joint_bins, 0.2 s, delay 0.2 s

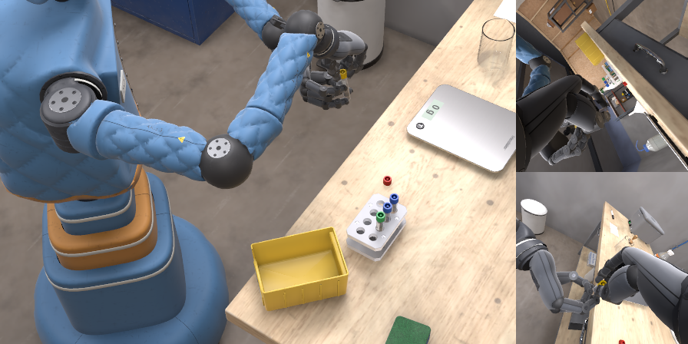R joints 104 41 -83 97 78 -68 30, 602 -149 141, 0 0 -100, 88 48 0, 6, tips 17 36 123, 24 56 124, 6 60 123, -14 43 56. L joints 73 15 -83 84 29 3 -53, 610 -150 80, 85 -53 0, 53 85 0, 0, tips 20 -38 121, 25 -63 123, 6 -37 103, -14 -62 119. Torso joints 306. Camera 314 -1375 1409, 5 62 -78, 98 -17 -7

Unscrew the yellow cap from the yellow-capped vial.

128 128 128 128 128 128 128 0 128 128 128 128 128 128 128 128 128 128 128 128 128 128 128 128 128 128 128 31 126 141 129 129 126 128 128 127 128 127 124 128 128
